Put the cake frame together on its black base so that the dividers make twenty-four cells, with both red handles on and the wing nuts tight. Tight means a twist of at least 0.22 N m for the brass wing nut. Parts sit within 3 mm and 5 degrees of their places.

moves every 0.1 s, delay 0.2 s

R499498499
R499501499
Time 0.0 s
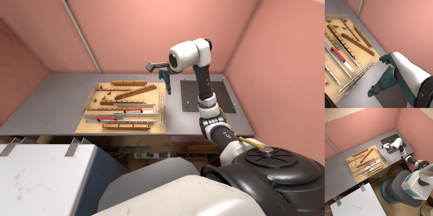C553 R502597359500600500466500594096t515488623i521606624m504606625r487607622l472604602e551609307 E481553

R499509498e503509500
R499518498e503519500
R499525499e503525501
R499523499e503524502
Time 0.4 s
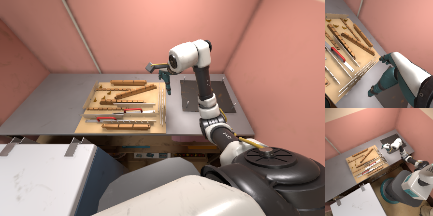C553 R502598359500600500466500594096t515488623i521606624m504606625r487607622l472604602e552608307 E481553

R499520499e503522503
R499513498e502518507
Re501509507
hold
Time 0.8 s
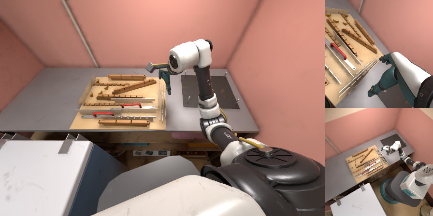C554 R502598357500600500466500594096t515488623i521606624m504606625r487607622l472604602e553609305 E481553

hold
hold
hold
hold
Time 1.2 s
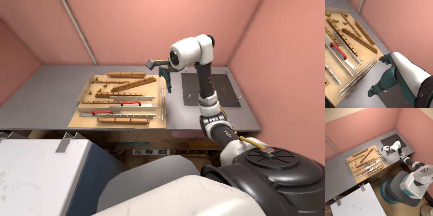C555 R503596356500600500466500594096t515488623i521606624m504606625r487607622l472604602e552609306 E481553

B500500503
B498501512
R499499499 B496502526
B494503540
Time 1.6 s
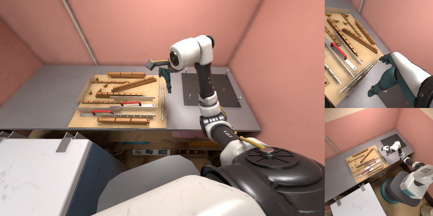C555 R503596356500600500466500594096t515488623i521606624m504606625r487607622l472604602e553609306 E481553

B492504552
B490505561
B489505569
B489505574
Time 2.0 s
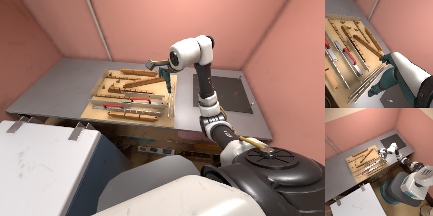C555 R502596356500600500466500594096t515488623i521606624m504606625r487607622l472604602e554609305 E481553

B489505576
B488505575
B489505571
B490505565
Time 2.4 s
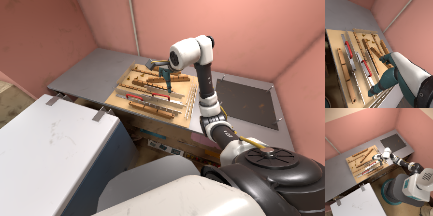C555 R503596356500600500466500594096t515488623i521606624m504606625r487607622l472604602e555609305 E481553

B491504557
B493503547
B495502534
B497502521
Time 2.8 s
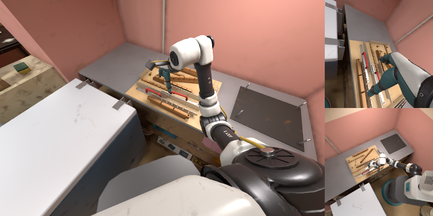C555 R503596356500600500466500594096t515488623i521606624m504606625r487607622l472604602e554609306 E481553

hold
hold
hold
hold
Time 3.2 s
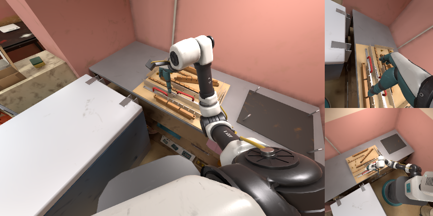C555 R503596356500600500466500594096t515488623i521606624m504606625r487607622l472604602e553609306 E481553

hold
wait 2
R498499499500500501500
R497499499500500502500
R495500498500500504500
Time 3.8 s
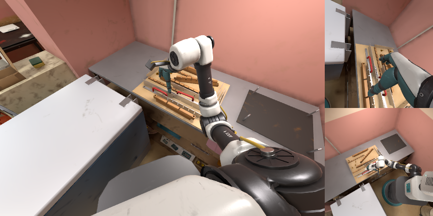C555 R503596356500600500466500594096t515488623i521606624m504606625r487607622l472604602e552609306 E481553

R493500498499499506500
R491500498499499508500
R489499497499499509500
R487499496498500511500
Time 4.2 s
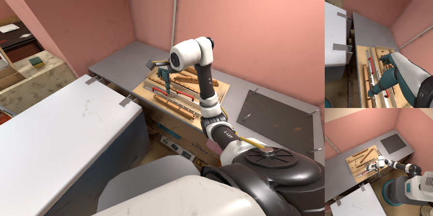C555 R501597356495600499466499594096t515488623i521606624m504606625r487607622l472604602e554609305 E481553

R486499495497500514500
R485498494496500516500
R484496493495500518500
R483494491493500520500
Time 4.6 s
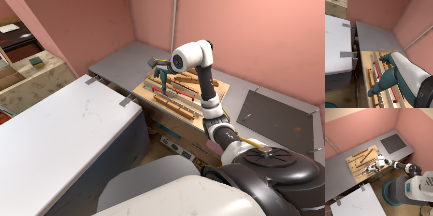C555 R495597355479598496466496594096t515488623i521606624m504606625r487607622l472604602e556610304 E481553

R483492490491501521500
R484489490489502523500
R486486490486503526500
R488481490484503528500
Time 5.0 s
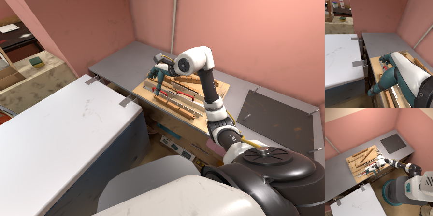C555 R488595352454588487467496594096t515488623i521606624m504606625r487607622l472604602e561611301 E481553

R491477491481504529500
R494474494479505531500
R499471498476506532500
R505468502473507533500
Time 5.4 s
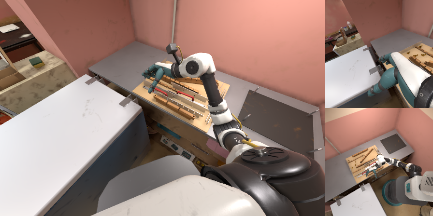C555 R482587348424560473471506596096t515488623i521606624m504606625r487607622l472604602e567612297 E481553

R511465507470508534500
R518465514468509535500
R526467521466510536500
R534470529463510537500
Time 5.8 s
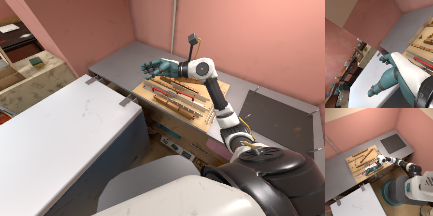C555 R483572349405508469472529592096t515488623i521606624m504606625r487607622l472604602e574612292 E481553

R541476535462511537500
R549483542460512538500
R556491547460513539500
R565499552459515541500
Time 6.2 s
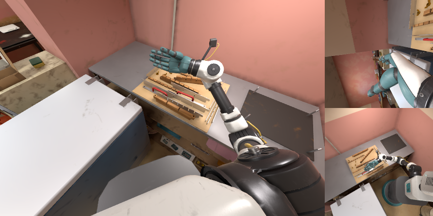C555 R497558361414450494462556574096t515488623i521606624m504606625r487607622l472604602e582610287 E481553

R571505555460517543500
R575509556463518545500
R576511555467520547500
R574512551472521548500
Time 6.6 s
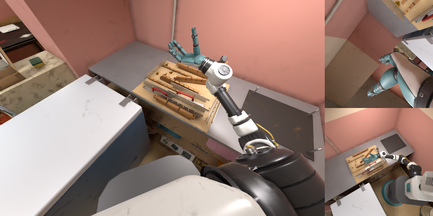C555 R524556384456423546439563548096t515488623i521606624m504606625r487607622l472604602e588608283 E481553

R570512545476521549500
R564514538479521549500
R555517532482520549500
R547521526484519548500
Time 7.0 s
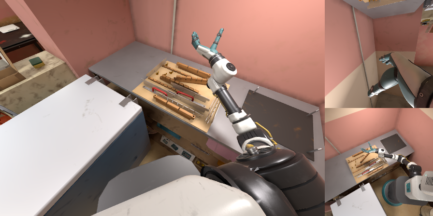C555 R558563407522443579418534546096t515488623i521606624m504606625r487607622l472604602e586608286 E481553

R538526521485518548500
R529529515486518545500
R519531511486517544500
R510531507487516542500
